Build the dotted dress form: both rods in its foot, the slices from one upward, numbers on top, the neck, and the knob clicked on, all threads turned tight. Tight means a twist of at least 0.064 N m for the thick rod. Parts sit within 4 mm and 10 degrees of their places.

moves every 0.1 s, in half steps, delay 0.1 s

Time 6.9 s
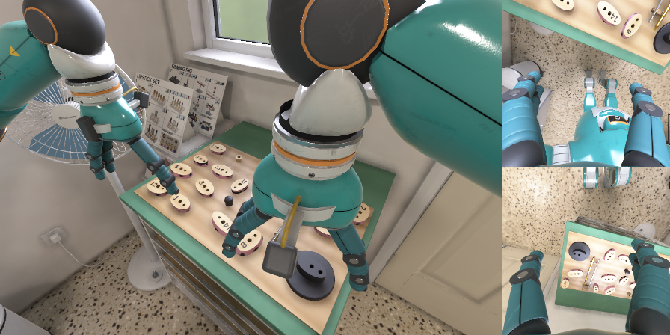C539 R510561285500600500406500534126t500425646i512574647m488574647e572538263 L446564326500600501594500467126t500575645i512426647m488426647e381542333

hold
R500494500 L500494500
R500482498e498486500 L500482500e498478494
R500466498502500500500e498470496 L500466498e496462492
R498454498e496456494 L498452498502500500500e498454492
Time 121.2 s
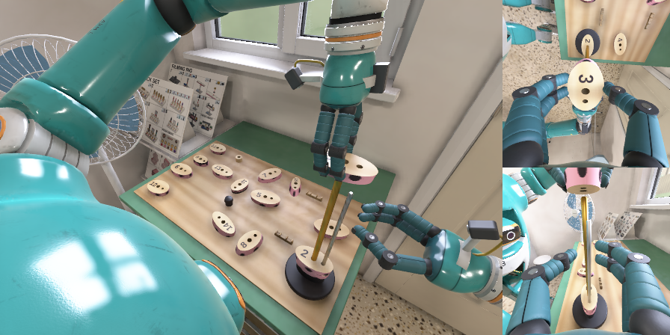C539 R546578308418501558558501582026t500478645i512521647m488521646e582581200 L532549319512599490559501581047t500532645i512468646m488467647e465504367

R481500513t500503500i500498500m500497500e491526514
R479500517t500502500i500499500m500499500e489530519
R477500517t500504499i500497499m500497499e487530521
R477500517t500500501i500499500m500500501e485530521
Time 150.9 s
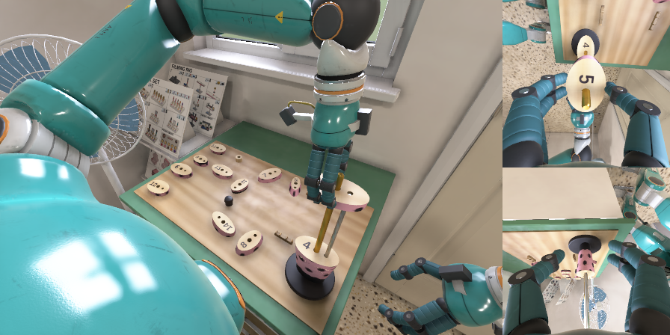C539 R564611293454584530444499417064t500459645i512540647m488540647e590550202 L532564319516598492558498582052t500535645i512466647m488464647e465507369

L498544504485502477500
L496544502481500475500
L496550502481500477500
L498568500487500485500e473546523
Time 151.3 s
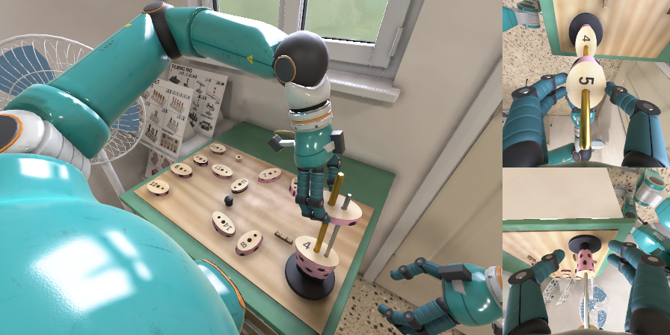C539 R564611293454583530444499417064t500459645i512540647m488540647e590550202 L532574320531593481558498582052t500535645i512466647m488464647e457516377

L500586500496500492500e495544514
L500596498e510548507
L498600500e512554507
L500584500t500491499i500503500m500510499e512546503
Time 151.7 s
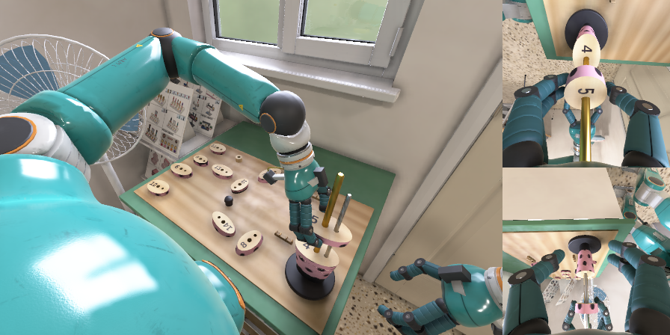C539 R564611293454583530444499417064t500459645i512540647m488540647e591550202 L532593320536591478558497582049t500534645i512471646m488465647e455527380

L500570500t500493499i500502499m500508499e510540501
L500542500t500498500i500500499m500503500e506526500
L500520500t500501500i500499500m500499500e504512500
L500508500t500502500i500497501m500498500
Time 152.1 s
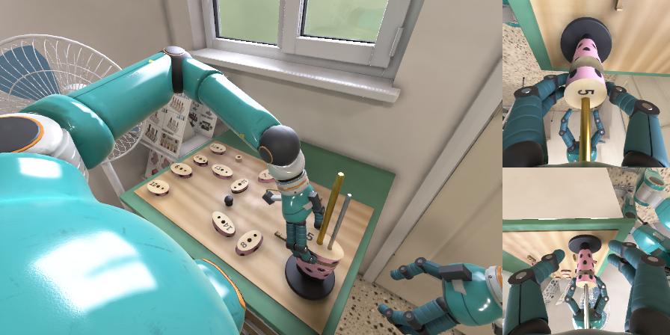C539 R564611293454584530444499417064t500459645i512540647m488540647e590549202 L532606320536590478558497582049t500534645i512471646m488464647e457535381

Lt500503500i500496501m500497500
L500502500500500500500t500504500i500494501m500495500
Lt500507500i500487500m500495500
Lt500505500i500488500m500497500
